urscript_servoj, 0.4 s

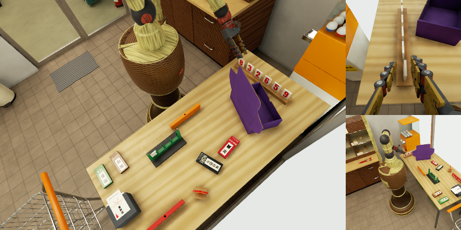R joints -48 -10 96 63 -78 45 -43, 502 242 939, 66 -29 -69, -40 -92 0, 34. Torso joints 347. Base. Camera 669 -669 1870, -33 34 -88, 87 48 -14
servoj([-0.8401, -0.1713, 1.6832, 1.1063, -1.3531, 0.7791, -0.7444])
rq_move(189)
set_torso([0.347])
set_base([0.000, 0.000, 0.0000])

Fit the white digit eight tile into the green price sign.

servoj([-0.8173, -0.0681, 1.6876, 1.0453, -1.4073, 0.7534, -0.6892])
set_base([0.000, 0.000, 0.0003])
